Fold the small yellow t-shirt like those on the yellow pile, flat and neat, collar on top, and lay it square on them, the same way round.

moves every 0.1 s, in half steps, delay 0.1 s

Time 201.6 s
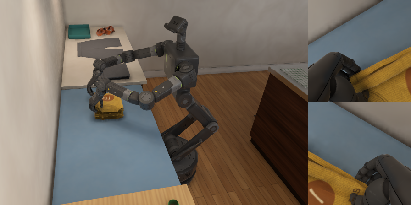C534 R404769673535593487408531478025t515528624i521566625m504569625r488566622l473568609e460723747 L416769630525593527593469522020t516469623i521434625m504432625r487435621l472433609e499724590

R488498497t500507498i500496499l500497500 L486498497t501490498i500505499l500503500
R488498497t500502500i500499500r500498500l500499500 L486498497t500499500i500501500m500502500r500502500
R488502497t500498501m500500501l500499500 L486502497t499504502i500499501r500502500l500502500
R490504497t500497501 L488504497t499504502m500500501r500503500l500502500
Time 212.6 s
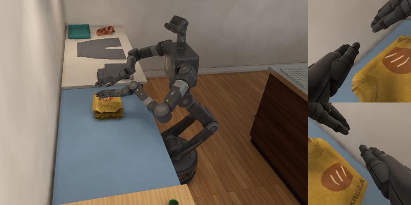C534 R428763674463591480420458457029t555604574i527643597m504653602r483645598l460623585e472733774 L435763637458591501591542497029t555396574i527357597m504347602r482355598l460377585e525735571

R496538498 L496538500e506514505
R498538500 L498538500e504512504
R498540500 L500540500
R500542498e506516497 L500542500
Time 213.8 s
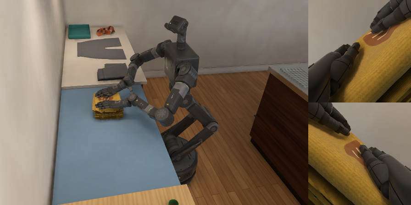C534 R427785673462590479421457457029t555604574i527643597m504653601r483645597l460623585e476742772 L434785637456590501590544497029t555396574i527357596m504347602r482355598l460377585e528744575

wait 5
R500498500
hold
hold
hold
hold
R502502502 L502502500
R502506502 L502504500
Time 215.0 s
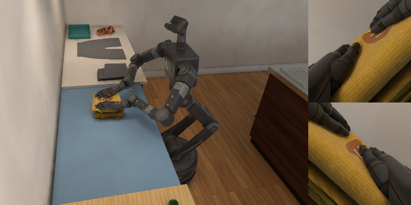C534 R427785673462590479421456457029t555604574i527643597m504653601r482645597l460623585e476742772 L434786637456590501590544497029t555396574i527357596m504347602r482355598l460377585e528744575

R502508502 L502508502
R502506500 L502506502
hold
hold
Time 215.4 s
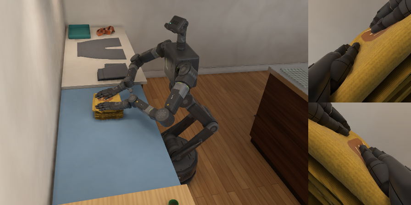C534 R427787673462590479421456457029t555604574i527644597m504653601r482645597l460623585e477743771 L434787637456590501590544497029t555396574i527357596m504346602r482355597l460377585e529745576

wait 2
L500500500t501500500
L500502500
Li500500501r500501500
R500500500
Rt501500500
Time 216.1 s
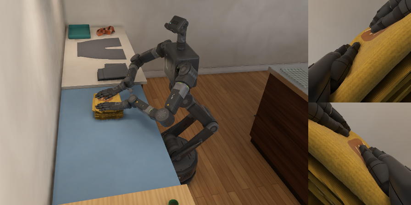C534 R427787673462590479421456457030t556604574i527644597m504653601r482645597l460623585e477743771 L434787637456590501590544497030t556396574i527356597m504346602r482355597l460377585e529745576

hold
Rm501500501 Lr500500501
Rt501499500 Lm500501501
hold
R502502500t500500501 L500502500
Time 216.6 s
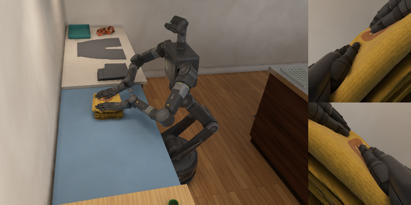C534 R427787673462590479421456457030t556604574i527644597m504654602r482645597l460623585e477743771 L434787637456590501590544497030t556396574i527356597m504347602r482355597l460377585e529745576

R502504500 L500506500i500501500
hold
R500504500 Lr500501501
Rt499500500m500499501 Lt500501501
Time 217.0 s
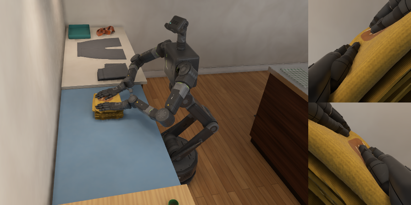C534 R427787673462590479421456457030t556604575i527644596m504654602r482645597l460623585e477743771 L434788637455590501589545497029t556396574i527356596m504346601r482355597l460377585e529745576

Li500501501
Ri500499501 Li500501502
hold
L502504500
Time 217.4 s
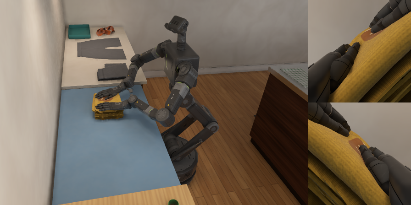C534 R427787673461590479421456457030t555604574i527643597m504654602r482645597l460623585e477743771 L434788637455590501589545497030t556396574i527356596m504346601r482355597l460377585e529745576

R502506500 L502506500i499502502
R500508500m500499501r500500501 L500508500m500501502
Rt501500500
Rr500499502 Lm500502502
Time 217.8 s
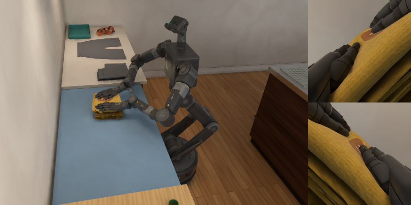C534 R427788673461590479421456457030t555604574i527644596m504654601r482646596l460623585e477743771 L434788637455589501589545497030t555396574i527357597m504346601r482355597l460377585e529746576

Rr499500500 Lm500501500
Ri501499501r500500499 Lm500501500
Li500501502m500502502
hold
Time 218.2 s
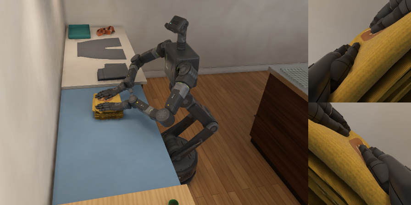C534 R427788673461590479421456457030t556604574i527643596m504654601r482645597l460623585e477744771 L434788637455589501589545497030t555396574i526356596m504346601r482355597l460377585e529746576

R500508502i500499502m501498502 L502508500i500502502
R500512502r500501498 L502512500
Rr500501498
Rr500501497
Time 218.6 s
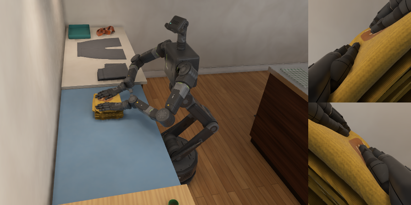C534 R427788673461589478421455458030t556604574i527644597m504653602r482645598l460623585e478744771 L434788637455589501589545497030t555396574i527356596m504346601r482355597l460377585e529746576

Rr500501497 Lm500502503r500502502
Rt500500501r500501496 Lt501500500
Ri500499501r500502495
Rt499500501r500502494 Lm500503503
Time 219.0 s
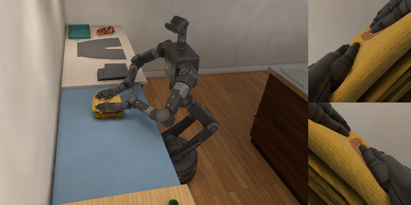C534 R427788673461590478421455458030t556604574i527644597m504653601r482646594l460623585e478744771 L434788637455589501589545497029t556396574i527356596m504346602r482355597l460377585e529746576

Rr500501497 Lt500501501
Rt500499501r500501500 Li500502503
Rr500501500 Lt500501501
Rr500500502
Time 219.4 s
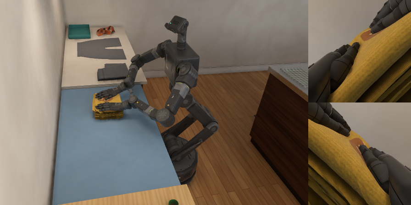C534 R427788673461590478421456458030t555604574i527644597m504654601r482648592l460623585e478744771 L434788637455589501589545497030t555396574i527356597m504346602r482355597l460377585e529746576

Ri500498501r500498504 Lt500501501i500503503
Rr500497505 Lt499500501
R500506500m500498503r500497504 L502508498t499500501
R500500500 L502502498t498500501r500502502
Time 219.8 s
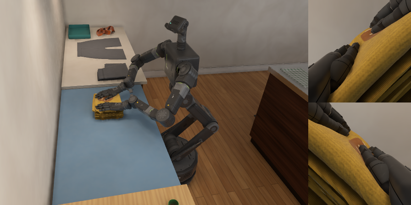C534 R427788673461590478421456458030t556604575i527643596m505654601r482646596l460623585e477744771 L434788637455589501589545497029t554396574i527357597m504346602r482355597l460377585e529746576

R502490500i500499502 L502494498i500502502
R502478500i500499502r500499501 L502484498t498500501
R502466500 L502472498t498500500
R500458500t500500499i500500501m500499500e488478503 L502462498r499500501
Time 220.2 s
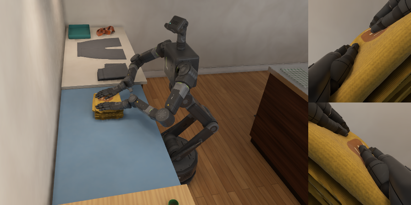C534 R427784673462590479421457457029t556603575i527642598m505652604r482645598l460623585e477742772 L434785637456590501590544497027t552396575i527358598m504348604r483357599l460377585e529744575

R502458500t500501499i500501499m500501498e486478503 L504454498t502500500i500499499m500499499r500499499
R502464498 L506450497t502499500m500498498r500499499e492472483
R504476496 L509450495500500498500t503500500i500498498
R505480492500502500500i500499500 L513450491500500496500i500499499r500499499
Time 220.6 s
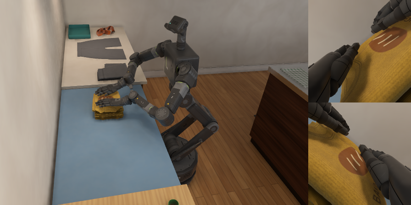C534 R427777672462590479421457457028t556604574i526641601m505653602r482645598l460623585e474739772 L435775636457590501590543497029t555396575i527357597m504347602r482356598l460377585e528740572

R507486489500504500500i500503496 L519452488501500492500t498499500
R508488485 L526454485499500490500t500500499
R508490479500504502500 L530454485499498486500t501500500
R508492477500506502500 L532456483500498484500t497499500
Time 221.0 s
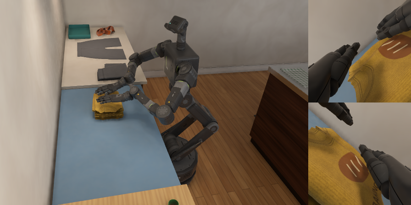C534 R428776669461590480420456459028t556604574i526641600m505653602r482645598l460623585e473740769 L439768633463593501593537498029t556396574i527357597m504347602r482355597l460377585e528734568

R510494477500506500500i500499500 L532454485500498484500t494498500
R510496477500506500500i501503496 L533454487500500484500t498499500
R510496477500504500500 L533454491500500484500t502501500
R508498479500504500500 L531454493500498482500t504501500e493460487
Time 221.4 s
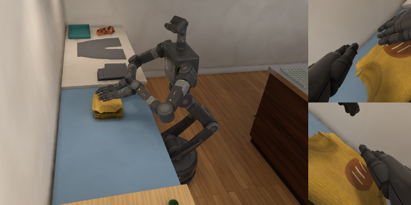C534 R430775665460590482418456462028t556604574i527640601m505653602r482645598l460623585e473742763 L446759630473596500596527498028t553395574i527357597m504347602r482355597l460377585e528727565

R508498479500504500500i500503496 L530452497500498482500e487458491
R508502479500506500500i500499500 L534448501500498480500
R510506477500506500500i500503496 L534448501500496478500t501501500
R510506479e499506472 L534446503500496478500t501500500
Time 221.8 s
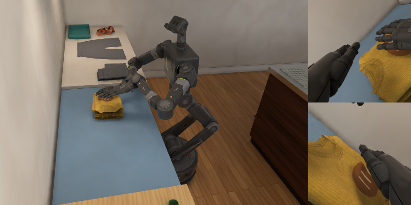C534 R431776660460590483417456465027t556604574i526639602m505653602r482645598l460623585e472744757 L453750629486599500599514500029t555396574i527357597m504347602r482355597l460377585e526719563

R510508481500504500500e499504474 L532448503500498478500
R508508483 L528454505500498482500
R505514486i500499500 L518462504499498486500t499500500
R505520490500502500500i500503497 L510474503
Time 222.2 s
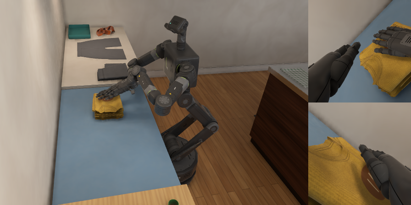C534 R432778656460590484416457467028t556604574i526640601m505653602r482645598l460623585e472746752 L458741630499600500600501502029t556396574i527357597m504347602r482355597l460377585e522713564

R503526494 L504482502
R502528496 L504488502
R502526500i500500499 L502490502
R504522502i500500499 L502492502
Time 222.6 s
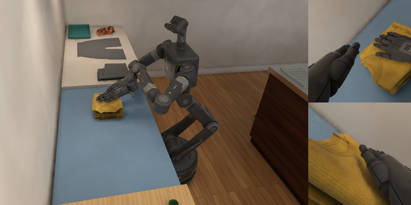C534 R433784655460590485416457467029t556604574i526642599m505653602r482645598l460623585e474748751 L459738630500600500600500502029t555396574i527357597m504347602r482355597l460377585e521712564

R502512502i500500499
Ri501503496 L502496502
hold
Ri501504494
Ri501504494
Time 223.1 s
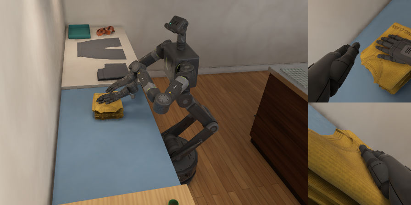C534 R433785655459590484416457467028t556604574i527641600m505653602r482645598l460623585e475749751 L459738630500600500600500502029t555396574i527357597m504347602r482355597l460377585e521712564

Ri500501498
Ri500500499
Ri500499500
Ri500504495 L502496504
Ri501505493
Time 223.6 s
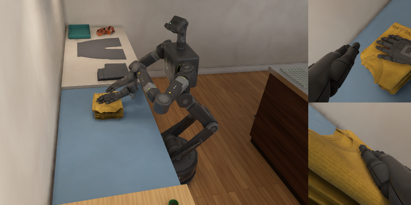C534 R433785655459590484416457467027t556604574i526639602m505653602r482645598l460623585e475749751 L459738630500600500600500502029t555396574i527357597m504347602r482355597l460377585e521712564

Ri501505492
Ri500500498
hold
Ri500499500
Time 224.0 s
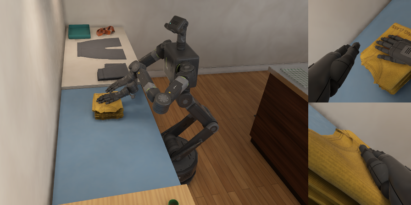C534 R433785655459590484416457467028t556604574i526641600m505653602r482645598l460623585e475749751 L459738630500600500600500502029t555396574i527357597m504347602r482355597l460377585e521711564

Ri501503495
R502500502i501505494
R502506502i501505493
R502510502i500503495
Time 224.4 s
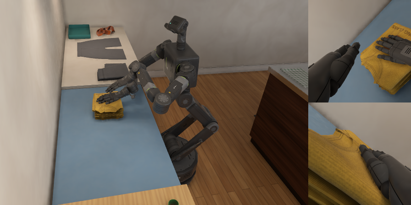C534 R433786655459590484416457467029t556604574i527642599m505653602r482645598l460623585e475749751 L459738630500600500600500502029t555396574i527357597m504347602r482355597l460377585e521711564

R502510500i500500499
R502510500
R502512502i500500499
R502512502i501500498
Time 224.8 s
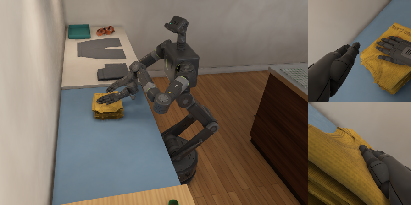C534 R433787655459590484417456468029t556604574i526642599m504653602r482645597l460623585e476750751 L459738630500600500600500502029t555396574i527357597m504347602r482355597l460377585e521711564

Ri501500498
R500510502i501500497
Rt499500501i501500496m500500501e496496500
Ri502502494
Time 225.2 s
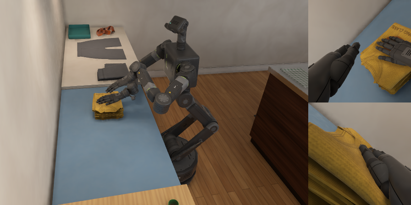C534 R433788655459590484416456468030t556604574i526644595m504654601r482645597l460623585e476750750 L459738630500600500600500502029t555396574i527357597m504347602r482355597l460377585e521711564

Rt500499501i501501497l501499501
Rt501499500
Rt501499500i500499503
hold
